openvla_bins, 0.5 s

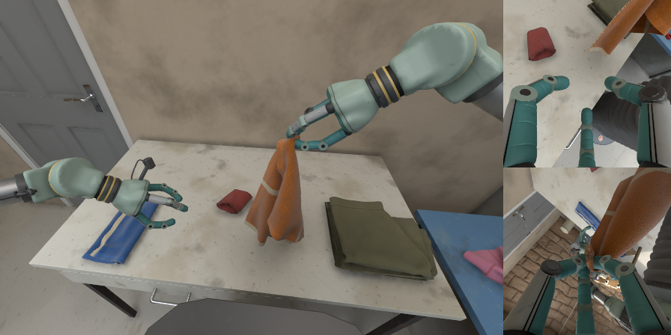R 89 -64 433, -73 38 57, -5 80 -60, 1, tips 0 -5 146, 4 11 147, -8 -1 146. L -202 112 574, 73 38 56, 66 -21 -72, 56, tips 0 36 147, 31 -18 146, -31 -18 146. Base. Head 6 42. Camera 1490, 0 -74 -67

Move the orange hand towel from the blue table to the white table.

129 132 132 128 106 106 66 128 128 128 128 128 128 128 128 128 133 133 139 146 166 127 101 128 128 128 128 128 128 128 128 128 128 128 128 128 128
